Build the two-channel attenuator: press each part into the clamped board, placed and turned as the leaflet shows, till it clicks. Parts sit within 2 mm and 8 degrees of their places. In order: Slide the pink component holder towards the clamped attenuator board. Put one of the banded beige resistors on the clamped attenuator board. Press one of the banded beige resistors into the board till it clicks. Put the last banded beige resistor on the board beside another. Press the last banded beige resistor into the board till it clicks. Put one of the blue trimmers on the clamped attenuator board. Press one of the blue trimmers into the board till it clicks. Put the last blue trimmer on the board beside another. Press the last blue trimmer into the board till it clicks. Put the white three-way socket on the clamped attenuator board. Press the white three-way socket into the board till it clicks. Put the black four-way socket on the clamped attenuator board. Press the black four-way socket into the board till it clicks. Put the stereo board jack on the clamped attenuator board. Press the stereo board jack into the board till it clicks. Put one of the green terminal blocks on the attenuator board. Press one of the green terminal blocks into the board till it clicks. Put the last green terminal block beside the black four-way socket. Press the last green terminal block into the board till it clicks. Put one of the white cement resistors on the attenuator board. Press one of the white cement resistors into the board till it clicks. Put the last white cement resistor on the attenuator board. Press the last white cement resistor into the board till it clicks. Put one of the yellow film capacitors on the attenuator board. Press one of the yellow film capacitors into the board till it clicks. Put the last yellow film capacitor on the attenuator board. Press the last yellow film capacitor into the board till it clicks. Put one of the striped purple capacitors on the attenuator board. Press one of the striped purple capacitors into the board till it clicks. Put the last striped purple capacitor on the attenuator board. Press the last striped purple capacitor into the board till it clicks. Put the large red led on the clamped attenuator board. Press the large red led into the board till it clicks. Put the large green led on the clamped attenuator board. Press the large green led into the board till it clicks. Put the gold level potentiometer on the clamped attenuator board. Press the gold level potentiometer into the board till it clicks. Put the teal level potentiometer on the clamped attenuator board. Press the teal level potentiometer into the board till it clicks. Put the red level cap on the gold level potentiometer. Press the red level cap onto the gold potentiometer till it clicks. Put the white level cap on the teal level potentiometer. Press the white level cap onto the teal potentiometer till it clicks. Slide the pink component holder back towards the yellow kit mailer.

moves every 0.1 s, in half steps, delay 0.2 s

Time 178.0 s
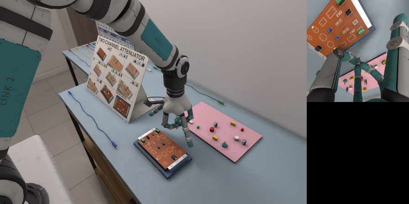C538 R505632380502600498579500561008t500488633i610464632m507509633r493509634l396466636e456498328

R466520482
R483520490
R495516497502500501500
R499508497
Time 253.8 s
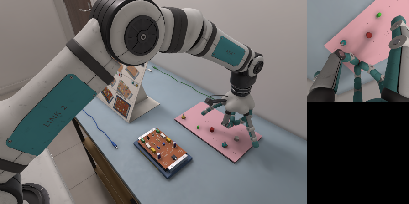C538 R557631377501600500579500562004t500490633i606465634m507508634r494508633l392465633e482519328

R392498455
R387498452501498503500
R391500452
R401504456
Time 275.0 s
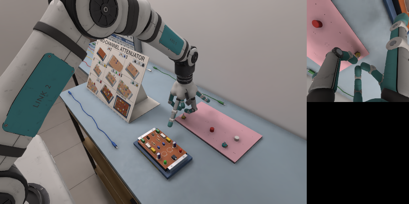C538 R520636408500600500438500579013t500485633i610464632m509512633r492512632l388464630e466516343

R499520497
R499514497
R501508498
Rl501500500
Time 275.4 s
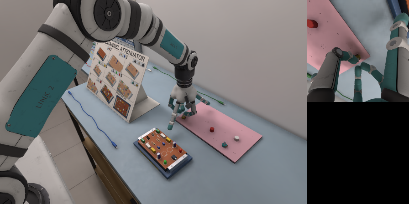C538 R520641408500600500438500579013t500485633i610464632m509512633r492512632l387463629e467519344

hold
Rt500502500i502499497m499498500r501499500
Rt500505500m497496500r502496500
Rt500505500m497496500
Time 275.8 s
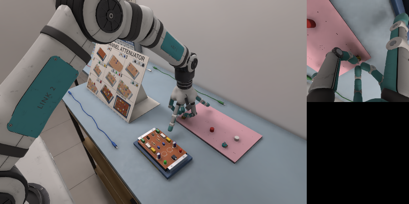C538 R520642408500600500438500579013t500486633i610464632m509512633r492512632l390464632e467519345

Rt500505500m497496499r503496500
Rt500505500m496495500r503496500
Rt500505500m496495501r504496500
Rt500504500m495495501r505495501
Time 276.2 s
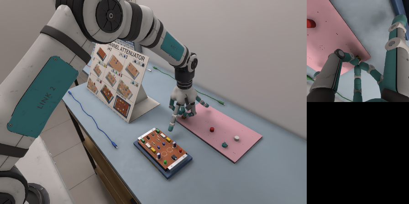C538 R520642408500600500438500579004t500491633i609465633m507508633r493508633l392464633e467519345

Rt500501498i504499496m497499497r502499498l496499496
Rt500503496i501500499m497498495r503499496l498500499
R499502497i499500500r501500496l500501500
Ri499500501l501501501
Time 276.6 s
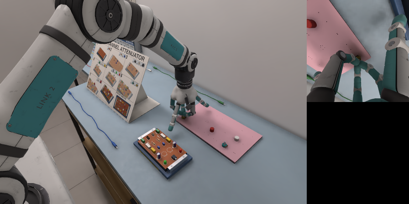C538 R520642408500600500438500579000t500492634i608465633m505506635r495506634l392465633e467519345

R499496497r501499499l503501502
R499484497i501500499m498497497l505501504
R499470495
R496460491i499500500l505501503
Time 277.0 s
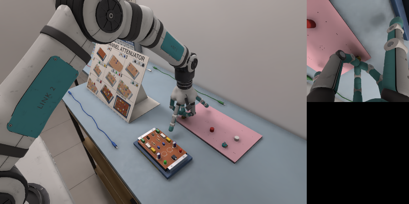C538 R520642408500600500438500579001t500493633i606465635m506507634r494507633l393466635e467519344

R495458485i497501502r501499499l502501501
R491460476i496501503m499497498
R489466468i496501503l501500501
R485472459r500499500l501500501
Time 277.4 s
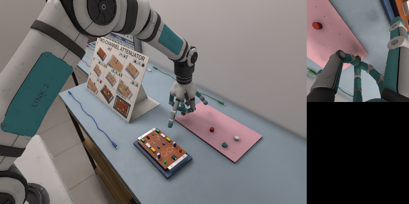C538 R519634406500600500438500579001t500493633i604466636m506507634r494507633l398467638e464513340

R481476449
R477482440
R475488432500498500500
R472492425
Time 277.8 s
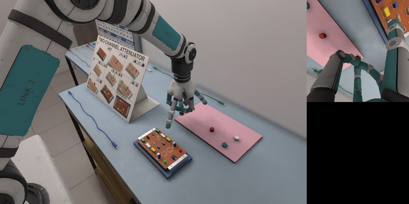C538 R515628397500600500438500579001t500493633i601467639m506507634r494507633l399467638e460504333

R467496418499498502500
R465500410
R464504407
R468508416
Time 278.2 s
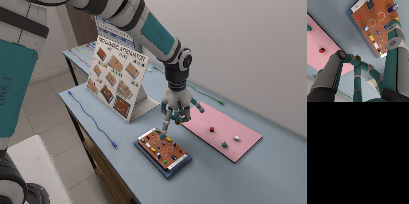C538 R509627380500600500437500578001t500493633i601467639m506507634r494507633l399467639e455496323

R475512432
R482520455499500502500
R490524473
R495524488
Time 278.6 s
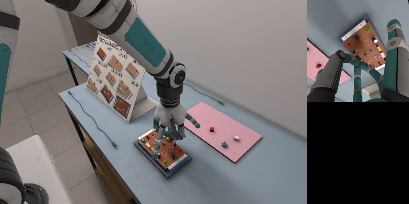C538 R502630363500600500437500578001t500493633i601467639m506507634r494506633l399467639e452492317

R499516495
R499508497
hold
hold
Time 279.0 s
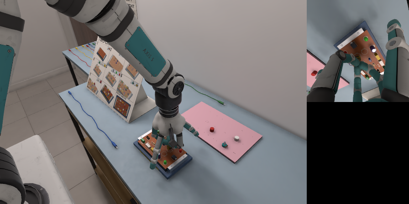C538 R502634361499600500437500578001t500493633i601467639m506507634r494507633l399467639e454493318

hold
R501500498503492499500
R501500498504488500500
R499500497504492500500
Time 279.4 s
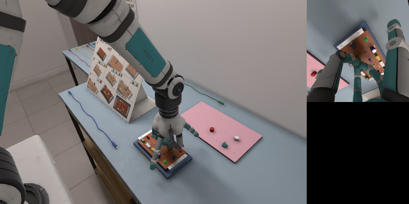C538 R502635362499600501435499576001t500493633i601467639m506507634r494507633l399467639e454493318

hold
R499500497
R499502497
R499504497
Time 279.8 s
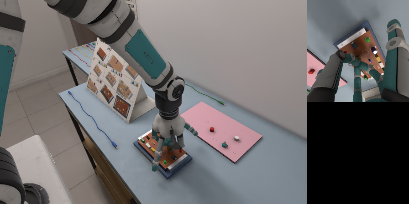C538 R502635362499600502433498574001t500493633i601467639m506507634r494507633l399467639e454493318

R499504497
hold
hold
R498500499
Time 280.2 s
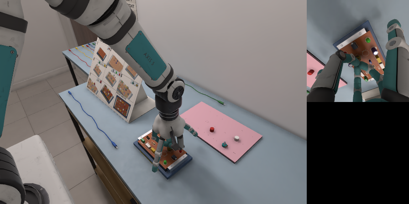C538 R502636361499600502433498574001t500493633i601467639m506507634r494506633l399467639e454493318

hold
R499502497
hold
Rt500503497
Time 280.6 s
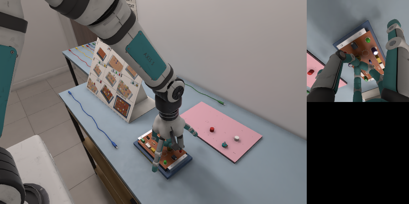C538 R502636361499600502433498574001t500493632i601467639m506507634r494506633l399467639e455493318

Rm499497498l501500500
R498500499
R498496499i499501501l501500501
R499494497500498500500
R499492497
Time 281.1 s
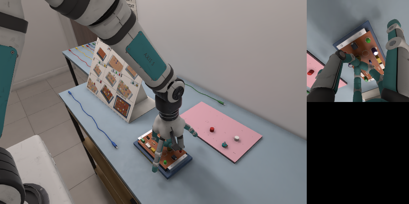C538 R501636361499600502433498574001t500493632i601467639m506507634r494506633l400467639e454493318

R501492498i500500499l500500499
Ri501499499l498500498
hold
Rl499500499
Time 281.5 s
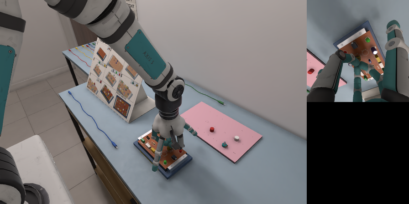C538 R502635362499600502432498573001t500493632i600468639m506507634r494506633l400467639e454493318

R499498497
hold
R499498497503500502500
R500500496506500501500
R500502496
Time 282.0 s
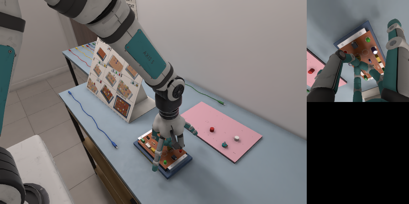C538 R502635362499600503432497573001t500493632i602467638m506507634r494506633l399467638e454493317

R499502497502500501500
R498502499
R499502497
R499502497
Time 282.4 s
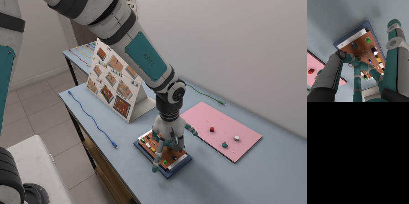C538 R502635361498600505432495573001t500493632i601467638m506507634r494506633l399467638e455493317

hold
hold
Rt500502498m499498499
Rt500501500m500499500
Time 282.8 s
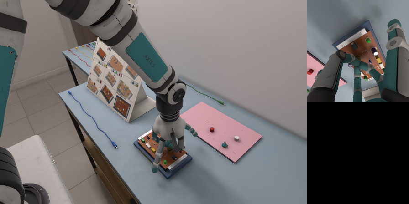C538 R502636361498600505432495573001t500493632i601467638m506507634r494506633l399467638e455493317

Rt500499500m500501500r500501500
Rm501501500r499501500
Rt500499500
Rt500498500i502499499m502502500r499502500l498499499
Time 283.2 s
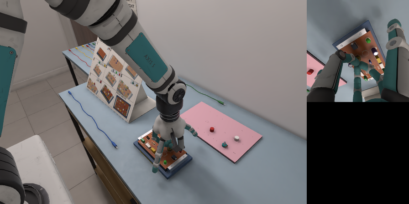C538 R502636361498600505432495573001t500492632i601467638m506507634r494506633l399467638e455493317

Rt500495500i506498495m502504499r498504500l493498495
Rt500495500i508498493l492497494
Ri505499496l492497494
Rl494498495
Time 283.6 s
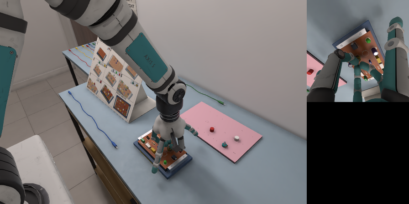C538 R502636361498600505432495573009t500488632i605466636m508510633r492510633l394466635e455493317

Ri503499497
R499494497i504499496l499500499
R499490497i504498496l497499497
R499488497
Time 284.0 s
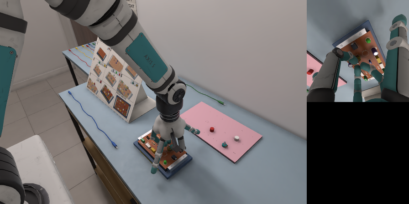C538 R502636361498600505432495573012t500486632i608465633m508511633r491511633l390464632e455493317

R499488497
Ri501500499
hold
R501498498t500502500m499499500r502498499l499500499
